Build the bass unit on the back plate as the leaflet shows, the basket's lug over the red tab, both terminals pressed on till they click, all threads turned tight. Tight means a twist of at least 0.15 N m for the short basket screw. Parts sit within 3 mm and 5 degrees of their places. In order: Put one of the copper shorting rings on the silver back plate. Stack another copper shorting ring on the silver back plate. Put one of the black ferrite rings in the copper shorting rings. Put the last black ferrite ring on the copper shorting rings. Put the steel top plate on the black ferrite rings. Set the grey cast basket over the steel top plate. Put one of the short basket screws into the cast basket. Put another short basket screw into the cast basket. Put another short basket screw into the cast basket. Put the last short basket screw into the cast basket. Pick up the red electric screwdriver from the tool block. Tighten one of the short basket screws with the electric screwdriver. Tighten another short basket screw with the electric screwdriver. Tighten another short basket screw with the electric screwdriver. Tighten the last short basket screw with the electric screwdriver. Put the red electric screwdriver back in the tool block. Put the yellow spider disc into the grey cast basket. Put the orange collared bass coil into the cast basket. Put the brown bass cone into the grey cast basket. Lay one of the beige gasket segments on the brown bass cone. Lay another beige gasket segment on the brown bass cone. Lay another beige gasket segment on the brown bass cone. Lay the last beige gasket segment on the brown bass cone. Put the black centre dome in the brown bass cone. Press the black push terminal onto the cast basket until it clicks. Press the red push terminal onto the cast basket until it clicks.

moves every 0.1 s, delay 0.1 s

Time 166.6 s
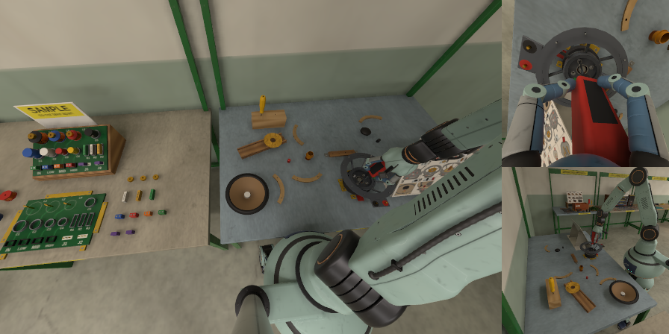C561 R617645327502598517492483598041t500476645i527513645m476519645e575516280

R500499500500500500500t499512496i462495482
Rt499512496i461497482m532479478
Rt499512495m531475477
hold
Rt499513495i460501483m529473478
R500499500501500499500
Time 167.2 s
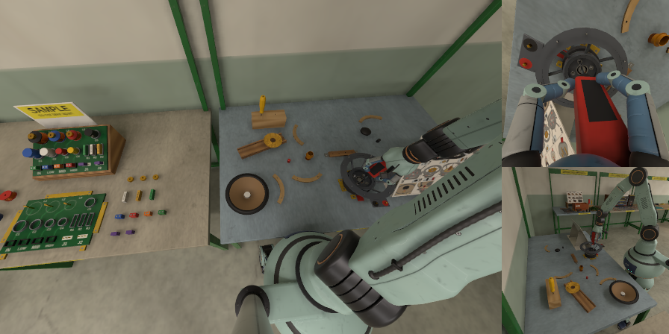C561 R617645327501599517490483598041t500476646i530509645m480522645e575516280

R500499500501494499500t500514494i460502483m528473478
R500499500501490499500
R501499500501489500500t500515494m527474480
R501499499501489500500m527476481
R501499500501488499500
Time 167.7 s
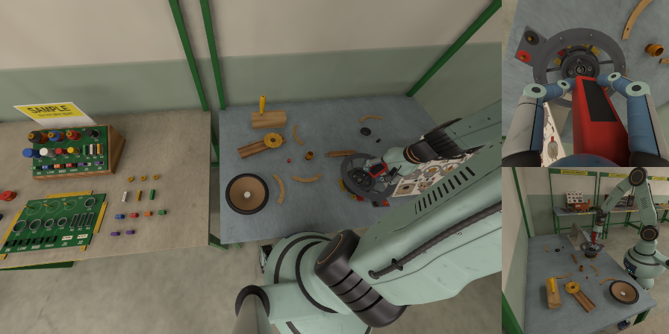C561 R617645327498598517473483595040t500475646i527512645m476518646e576516280

R502499500500487499500
R502499500500486500500
R501498500500489500500i467494483m533481480
hold
R500497500
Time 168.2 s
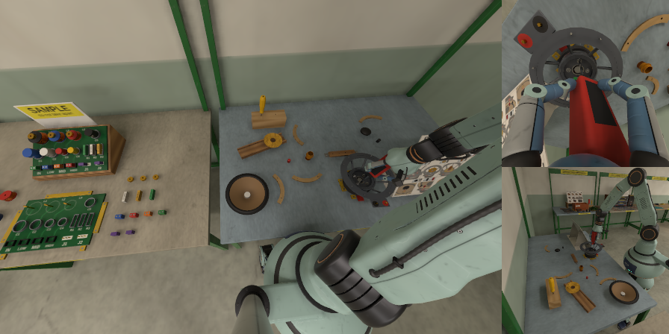C561 R618644327495599516452483586040t500476646i523517645m471514646e577517281

R500496500t499514494i468491484m534484480
R500495500500499500500
R500495499
R500496499
Rt499514494i469491483m536485480
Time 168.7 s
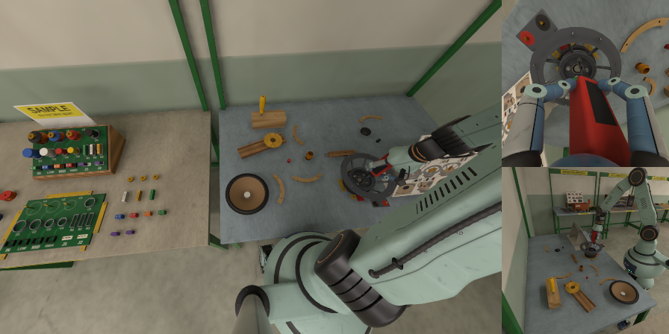C561 R618643327495599516451483586040t500476646i522517646m471514646e576516280

hold
hold
R502496500500503500500t499514494i470490483m536486480
R505492501500507500500
R511492501500515500500
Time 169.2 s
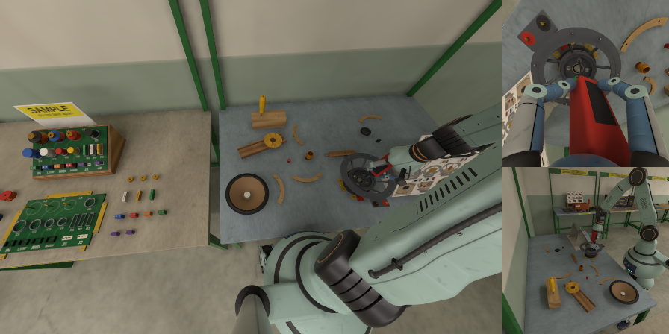C561 R618642327495599516453483586040t500476646i523517646m471514646e576516279

R516494501500521499500t499513494i470490483m536486480
R518497502501522499500
R516500502501520500500
R511503501500514500500t499513495i470489484m537487480
R505505500500507500500t499513495
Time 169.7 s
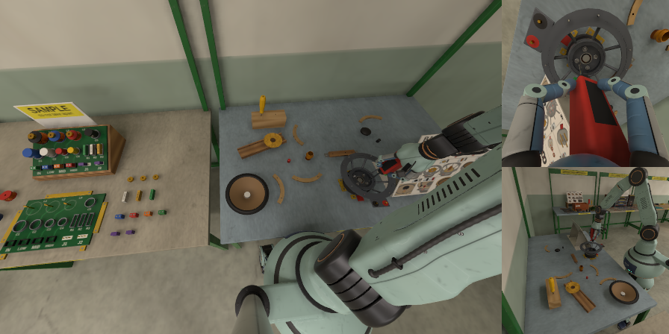C561 R627640328502598518487483598040t500476645i523516646m471515646e578516279

R501503500500503500500t499513495
R500500500t499513494
R500499500500500499500t499513494
Rt499513495
Rt499513495
